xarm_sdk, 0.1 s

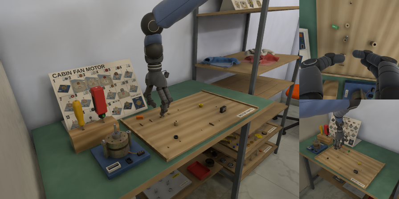R 816 -172 79, -2 0 -100, -99 -12 2, 31, tips 0 -22 159, 15 17 160, -15 46 177. Base. Camera 193 267 445, 78 -50 -39, -56 -82 -7
arm.set_servo_cartesian([816.3, -172.2, 78.8, 179.1, 0.3, -83.3])
arm.set_gripper_position(175)
arm.move_thumb(0.0, -22.3, 158.8)
arm.move_index(15.2, 17.4, 160.2)
arm.move_middle(-15.2, 45.8, 177.0)
base.move(0.0, 0.0, 0.0)

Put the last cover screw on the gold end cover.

arm.set_servo_cartesian([823.2, -192.8, 72.7, 179.5, 0.2, -81.5])
arm.set_gripper_position(173)
arm.move_thumb(0.0, -21.9, 158.6)
arm.move_index(15.2, 17.3, 160.3)
arm.move_middle(-15.2, 45.5, 177.5)
base.move(0.1, -0.1, 0.0)
